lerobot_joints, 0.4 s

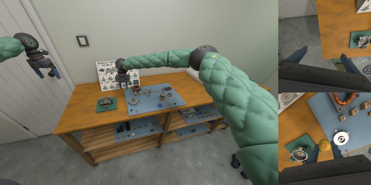R joints 99 6 -107 81 -75 78 -112, 785 191 985, -8 -1 -100, 6 -100 0, 39. L joints 130 82 -121 102 97 -97 19, 656 652 1148, 0 0 -100, 0 -100 0, 110. Torso joints 691. Camera 149 14 1461, 78 5 -63, 7 -100 0
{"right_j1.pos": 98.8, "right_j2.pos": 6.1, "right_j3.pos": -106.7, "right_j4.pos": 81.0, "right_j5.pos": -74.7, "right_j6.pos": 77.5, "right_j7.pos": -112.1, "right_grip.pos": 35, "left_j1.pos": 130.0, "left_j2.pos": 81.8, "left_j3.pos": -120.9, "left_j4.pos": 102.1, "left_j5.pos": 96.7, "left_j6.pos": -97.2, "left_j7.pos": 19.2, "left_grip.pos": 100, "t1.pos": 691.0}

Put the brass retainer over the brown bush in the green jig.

{"right_j1.pos": 99.4, "right_j2.pos": -2.5, "right_j3.pos": -105.0, "right_j4.pos": 78.2, "right_j5.pos": -72.3, "right_j6.pos": 78.3, "right_j7.pos": -106.4, "right_grip.pos": 27, "left_j1.pos": 130.1, "left_j2.pos": 81.7, "left_j3.pos": -120.8, "left_j4.pos": 102.1, "left_j5.pos": 96.7, "left_j6.pos": -97.3, "left_j7.pos": 19.3, "left_grip.pos": 100, "t1.pos": 690.4}
